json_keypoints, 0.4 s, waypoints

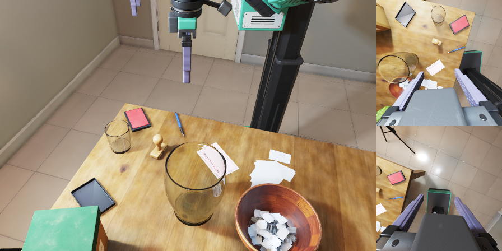R 494 31 1056, 0 0 -100, 0 -100 0, 80. L 309 466 1074, 0 0 -100, 0 -100 0, 80. Camera 314 1075 1455, -1 -72 -69, -100 0 1
{"right": {"points": [494.2, 30.9, 1175.7, 494.1, 80.8, 1055.6, 494.1, -19.2, 1055.7]}, "left": {"points": [309.6, 466.0, 1194.0, 309.4, 416.0, 1074.0, 309.5, 516.0, 1073.9]}}

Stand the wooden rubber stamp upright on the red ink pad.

{"left": {"points": [311.5, 466.4, 1182.0, 314.7, 425.2, 1062.1, 311.9, 507.2, 1061.9]}}
